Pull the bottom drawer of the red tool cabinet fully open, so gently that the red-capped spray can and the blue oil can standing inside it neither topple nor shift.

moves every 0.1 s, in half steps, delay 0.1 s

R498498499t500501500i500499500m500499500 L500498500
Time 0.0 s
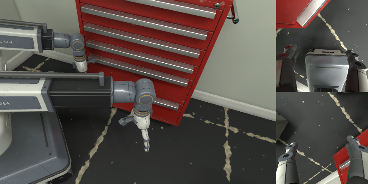C546 R516661351499600500453500588126t500425646i512574647m488574647e492599349 L442678442500600500546500411126t500575645i512426647m488426647e418612435

R499496504504502499500t500509500i500491500m500491500 L498494499
R497496510510504501500t500512500i500488500m500488500 L499488498
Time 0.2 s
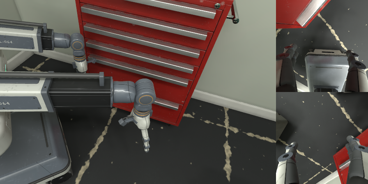C546 R516661351499600500453500589126t500426646i512573647m488573647e492599349 L442678442499600500546500411126t500575645i512426647m488426647e418612435

R496494520520508502500t500511500i500489500m500489500 L497474497
R493494531529512502500t500508499i500490499m500490499 L497462495
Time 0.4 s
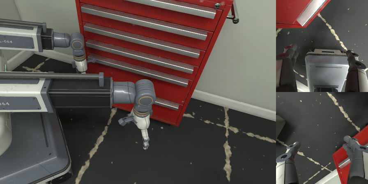C546 R516661353499600504455496589112t500435646i512564647m488564647e492599348 L441677441499600500546500411126t500575645i512426647m488426647e418611435

R492494543532516503500t500507500i500489500m500489500 L495450494
R488492555534516504500t500506500i500489500m500489500 L495440494
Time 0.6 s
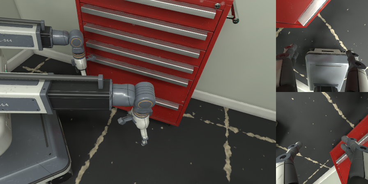C546 R515660356499599515460485590102t500439646i512558647m488558647e492599346 L441672441500600500546500411126t500575645i512426647m488426647e417608435

R487492561537516502500t500506500i500488500m500488500 L495434494
R486492565537516502500t500507500i500489500m500489500 L496430493
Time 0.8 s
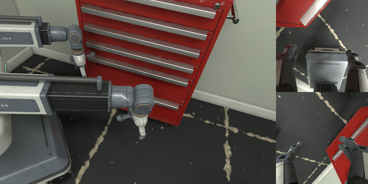C546 R514660363498596527465474590091t500443646i512551647m488551647e491600345 L441666440500600500546500411126t500575645i512426647m488426647e417604434

R484492564537516502500t500508500i500489500m500489500 L494428492
R484492564535516502500t500508500i500495500m500495500 L494426492
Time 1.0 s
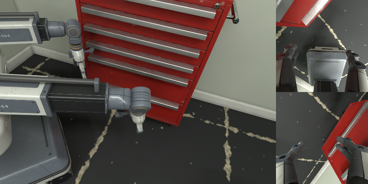C546 R513659370499592540471462588081t500447646i512545647m488545647e489601344 L440659439500600500546500411126t500575645i512426647m488426647e416598434

R484492564535516502500t500508500i500495500m500495500 L494426492
R485492566537516502500t500509500 L494426492
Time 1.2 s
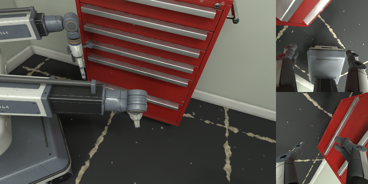C546 R511658377502586551476451584072t500452646i512541647m488541647e486603344 L440651439500600500546500411126t500575645i512426647m488426647e415592433

R485494566537516502500t500498500i500499500m500499500 L494426492
R485492566537516502500t500512498i500487498m500487498 L496428493
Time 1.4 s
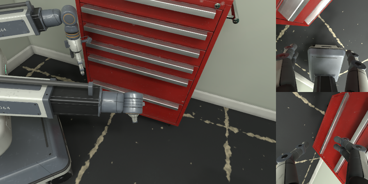C546 R510658384504579561482440578066t500457646i512539647m488539647e483606345 L439643438500600500546500411126t500575645i512426647m488426647e415587432

R483494566537516502500t500504500i500499500m500499500 L496430493
R485494566535516502500 L496436493
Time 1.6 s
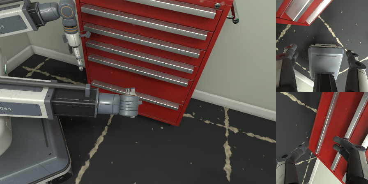C546 R508657391507570571486431571058t500459645i512534646m488534646e480609346 L439636437500600500546500411126t500575645i512426647m488426647e415581432

R487494567535516502500 L496444493
R489494568537516502500 L495452494
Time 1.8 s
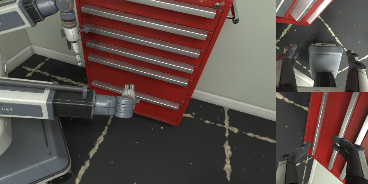C546 R507657399511561578491422562058t500461646i512536647m488536647e477613347 L439630436500600500546500411126t500575645i512426647m488426647e415576431

R491496566537516502500 L497462497
R491496566535516502500 L498474499
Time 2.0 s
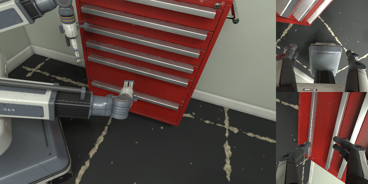C546 R506656406515551585495415552060t500461646i512538647m488538647e474618350 L438625436500600500546500411126t500575645i512426647m488426647e415572431

R494496565535514502500 L498486499
R495496561535514502500
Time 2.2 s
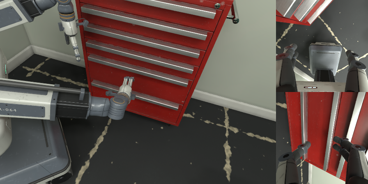C546 R506656413520540589499409541060t500461646i512538647m488538647e471623353 L438623436500600500546500411126t500575645i512426647m488426647e415570431

R497498553534514504500
R497498545530514503500
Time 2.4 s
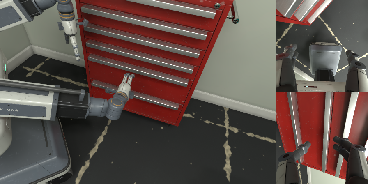C546 R505655419524529593501404530060t500461646i512538647m488538647e469628357 L438623436500600500546500411126t500575645i512426647m488426647e415569431

R499498533525512501500
R500498523516508501500
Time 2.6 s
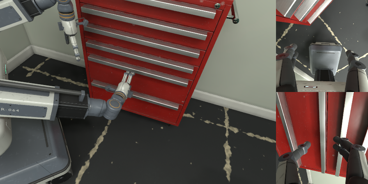C546 R505655424528520594504402519060t500461646i512538647m488538647e467633360 L438623436500600500546500411126t500575645i512426647m488426647e415569431

R499498512508504500500
R499498504
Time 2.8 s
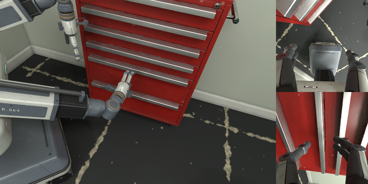C546 R506655426530515594504401514060t500461646i512538647m488538647e465635362 L438623436499600500546500411126t500575645i512426647m488426647e415569431

hold
hold
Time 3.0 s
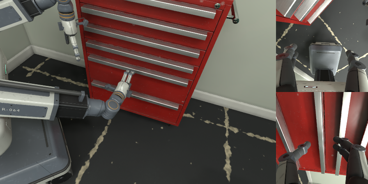C546 R506655426531514594504401514060t500461646i512538647m488538647e465636362 L438623436499600500546500411126t500575645i512426647m488426647e415569431

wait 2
R500496500
R498494501502500501500 L498496499
hold
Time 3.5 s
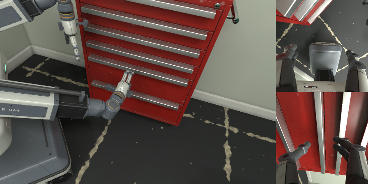C546 R506655426531514594504401514060t500461646i512538647m488538647e465636362 L438623436499600500546500411126t500575645i512426647m488426647e415569431

R498496499
hold
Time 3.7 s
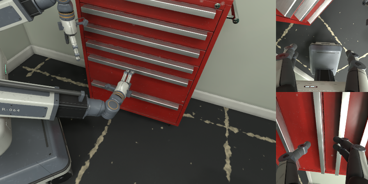C546 R505654426531514594504401513060t500461646i512538647m488538647e465636362 L438623436499600500546500411126t500575645i512426647m488426647e415569431

hold
R500500500 L500500500
R500508500e500510500 L500508500e500510500
R500518500e500520500 L498518499e500522500
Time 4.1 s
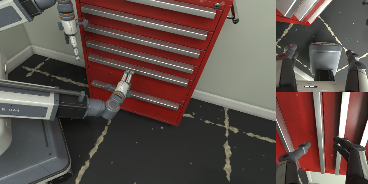C546 R505655426531514594504401513060t500461646i512538647m488538647e465636362 L438623436500600500546500411126t500575645i512426647m488426647e415569431

R498528499e500530500 L498528499e498532499
R498538499e498540499 L498538499e499542498
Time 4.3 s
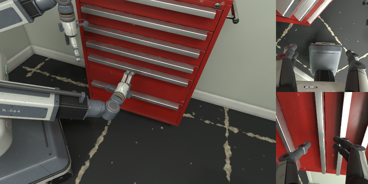C546 R506657426531514594504401513060t500461646i512538647m488538647e465638362 L438625436499600500546500411126t500575645i512426647m488426647e415571431

R500546500e500548500 L500546500e500548500
R500552500e502552501 L500554500e500554500
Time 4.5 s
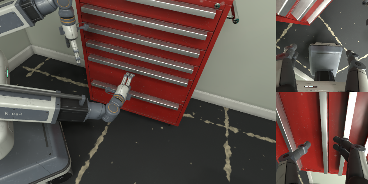C546 R505661426530514594504401513060t500461646i512538647m488538647e465642362 L438629436499600500546500411126t500575645i512426647m488426647e415575431

R498552499e500552500 L500552500e498552499
R498550499e500550500 L498548499e498550499
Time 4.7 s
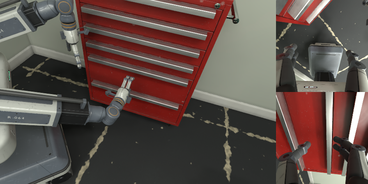C546 R506666426531514594504401513060t500461646i512538647m488538647e465648362 L438635436499600500546500411126t500575645i512426647m488426647e415581431

R500546500e500548500 L498546499e498548499
R500542500e500544500 L498542499e498544499
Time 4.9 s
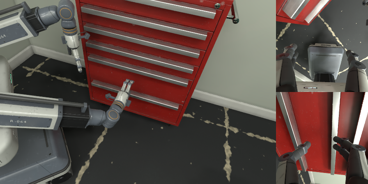C546 R505672426530514594504401513060t500461646i512538647m488538647e465653362 L438640436499600500546500411126t500575645i512426647m488426647e415586431

R498538499e500540500 L500538500e500540500
R498538499e498540499 L500540500e500542500
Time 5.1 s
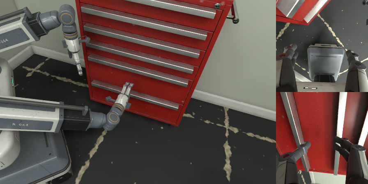C546 R506677426531514594504401513060t500461646i512538647m488538647e465658362 L438645436499600500546500411126t500575645i512426647m488426647e415591431

R500536500e500536500 L498536499e498540501
R500534500e500536500 L498534499e498538501
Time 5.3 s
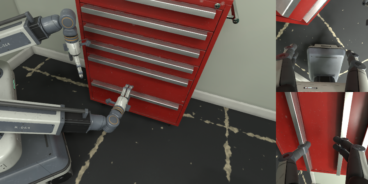C546 R505681426531514594504401513060t500461646i512538647m488538647e465662362 L438649436499600500546500411126t500575645i512426647m488426647e415595431

R500538500e500540500 L500538500e500542500
R500542500e500544500 L500544500e500546500
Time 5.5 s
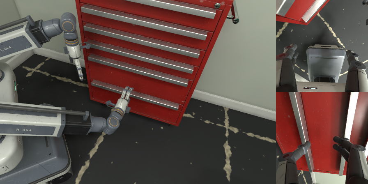C546 R505685426530514594504401513060t500461646i512538647m488538647e465666362 L438653436500600500546500411126t500575645i512426647m488426647e415599431

R500540500e500540500 L498540499e498544499
R498536499e498538499 L498536499e498540501
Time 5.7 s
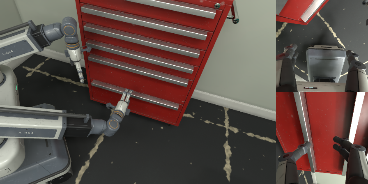C546 R506690426531514594504401513060t500461646i512538647m488538647e465671362 L438658436499600500546500411126t500575645i512426647m488426647e415604431

R498538499e498540499 L500538500e500542500
R500542500e500544500 L500544500e500546500
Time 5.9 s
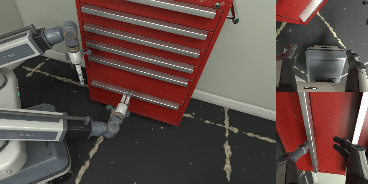C546 R505694426530514594504401513060t500461646i512538647m488538647e465675362 L438662436500600500546500411126t500575645i512426647m488426647e415608431

R500540500e500542500 L500540500e500542500
R498536499e500538500 L498536499e500538500
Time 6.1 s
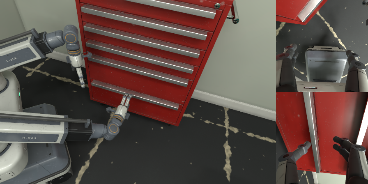C546 R505698426531514594504401513060t500461646i512538647m488538647e465679362 L438667436499600500546500411126t500575645i512426647m488426647e415613431

R498534499e498536499 L498534499e498538499
R500538500e500540500 L498538499e500542500
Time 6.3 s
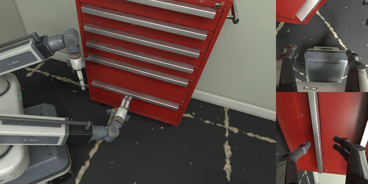C546 R505702426531514594504401513060t500461646i512538647m488538647e465684362 L438671436499600500546500411126t500575645i512426647m488426647e415617431

R500538500e501538502 L500538500e499540502
R500532500e500534500 L500532500e499536502
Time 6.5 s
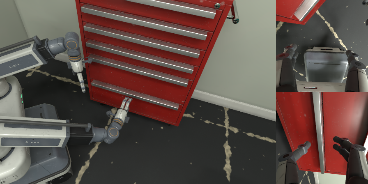C546 R505706426531514594504401513060t500461646i512538647m488538647e465688362 L438675436499600500546500411126t500575645i512426647m488426647e415621431

R500522500e498526499 L500522500e499528502
R500510500 L500512500
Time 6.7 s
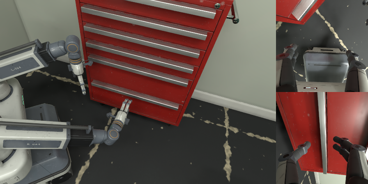C546 R505710426531514594504401513060t500461646i512538647m488538647e465692362 L438678436499600500546500411126t500575645i512426647m488426647e415625431

hold
L498498499
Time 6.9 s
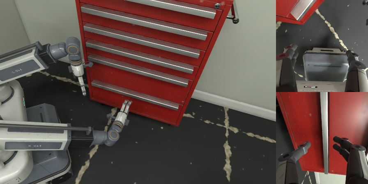C546 R506712426531514594504401513060t500461646i512538647m488538647e465693362 L438680436499600500546500411126t500575645i512426647m488426647e415626431

hold
hold
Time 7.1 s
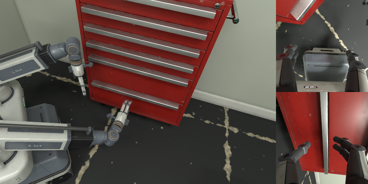C546 R506712426531514594504401513060t500461646i512538647m488538647e465693362 L438680436500600500546500411126t500575645i512426647m488426647e415626431

hold
R505498520t500505500i500495500m500495500
R511498541
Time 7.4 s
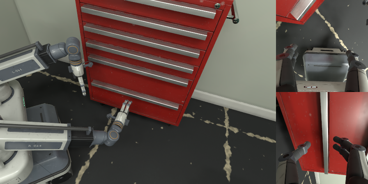C546 R506712426531514594504401513060t500461646i512538647m488538647e465693362 L438680436500600500546500411126t500575645i512426647m488426647e415626431

R519496564t500505500i500495500m500495500
R524496576500498500500t500505500i500495500m500495500
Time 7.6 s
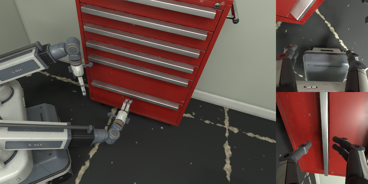C546 R507712430530514594504401513054t500464646i512535647m488535647e466693365 L438680436500600500546500411126t500575645i512426647m488426647e415626431

R525496578t500506500i500495500m500495500
R523498571t500506500i500495500m500495500
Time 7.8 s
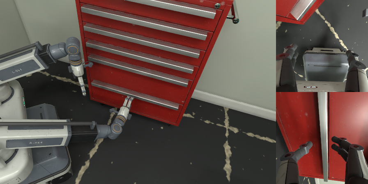C546 R509712438530514594504401513050t500466646i512533647m488533647e469693372 L438680436500600500546500411126t500575645i512426647m488426647e415626431

R515498554t500506500i500494500m500494500
R510496536t500506500i500494500m500494500
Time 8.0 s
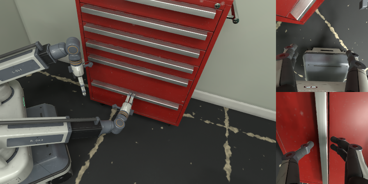C546 R512712445530514595504401513043t500470646i512530647m488530647e472694378 L438680436499600500546500411126t500575645i512426647m488426647e415626431

R503496518t500506500i500494500m500494500
Rt500506500i500494500m500494500
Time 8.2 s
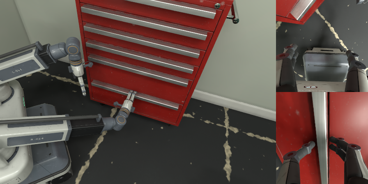C546 R513712449530514595504401513036t500473646i512526647m488526647e474694382 L438680436499600500546500411126t500575645i512426647m488426647e415626431

Rt500506500i500494500m500494500
Rt500506500i500494500m500494500
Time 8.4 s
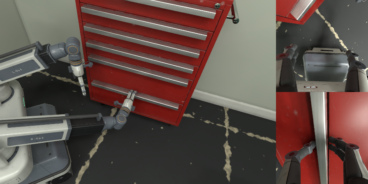C546 R513711450530514595504401513029t500477646i512523647m488523647e474694383 L438680436499600500546500411126t500575645i512426647m488426647e415626431

Rt500506500i500494500m500494500
Rt500506500i500494500m500497500
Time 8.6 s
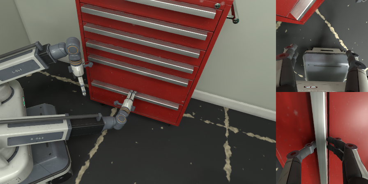C546 R513711450530514595504401513022t500480646i512520647m488520647e474694383 L438680436499600500546500411126t500575645i512426647m488426647e415626431

Rt500502499i500498499m500498499
Rt500518492i500485494m500485494
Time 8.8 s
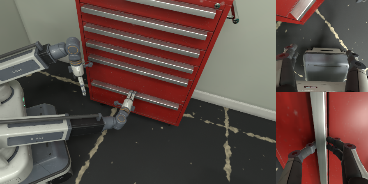C546 R513711450530514595504401513019t500483646i512518648m488519647e474694383 L438680436500600500546500411126t500575645i512426647m488426647e415626431

Rt500533479i500472486m500472486
Rt500542468i500463479m500463479
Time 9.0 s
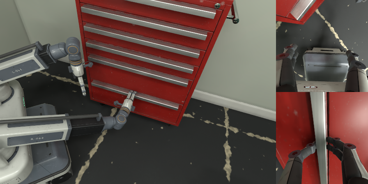C546 R513711450530514595504401513016t500485645i512518647m488518647e474694383 L438680436499600500546500411126t500575645i512426647m488426647e415626431

Rt500541469
Rt500540471m500465481
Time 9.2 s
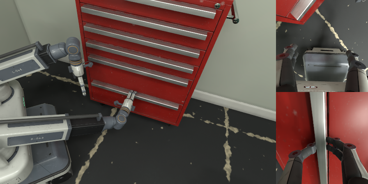C546 R513711451530513595504401512013t500486644i512517646m488517646e474694383 L438680436499600500546500411126t500575645i512426647m488426647e415626431

R499498496t500539471 L500498500
hold
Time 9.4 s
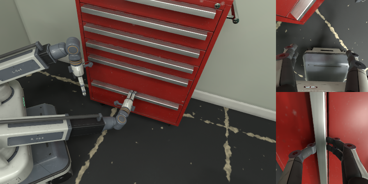C546 R513711451530512595504401511013t500487644i512516646m488516645e474695383 L438680436499600500546500411126t500575645i512426647m488426647e415626431

hold
R497498489
R496498484
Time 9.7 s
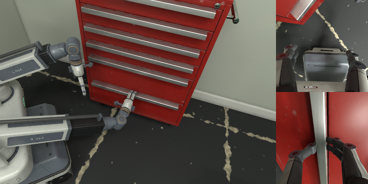C546 R513711451530511595504401511013t500487644i512516646m488516645e474695383 L438680436499600500546500411126t500575645i512426647m488426647e415626431

R495498480
R493498475
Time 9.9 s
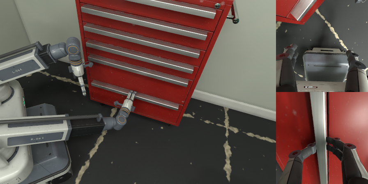C546 R513711450530511595504401511013t500487644i512516646m488517646e474695383 L438680436499600500546500411126t500575645i512426647m488426647e415626431

R489498466
R486498454
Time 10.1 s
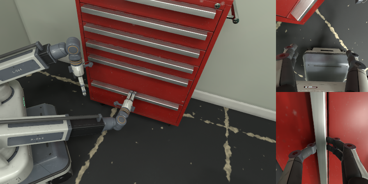C546 R513711450530511595504401511013t500486644i512517646m488517646e474695382 L438680436499600500546500411126t500575645i512426647m488426647e415626431

R482498441
R480498432
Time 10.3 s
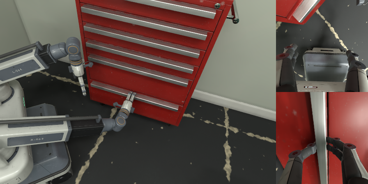C546 R512711447530511595504401511013t500487644i512517646m488517646e473695380 L438680436499600500546500411126t500575645i512426647m488426647e415626431

R477498427
R476498424
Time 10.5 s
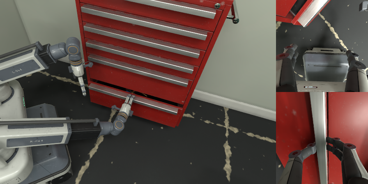C546 R510711441530511595504401511013t500487644i512516646m488516645e470695374 L438680435499600500546500411126t500575645i512426647m488426647e415626431

R475498420
R475498420
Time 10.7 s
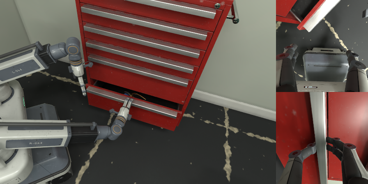C546 R508711433530511595504401511013t500487644i512516646m488516645e468695368 L438680436499600500546500411126t500575645i512426647m488426647e415626431

R475498420
R475498420
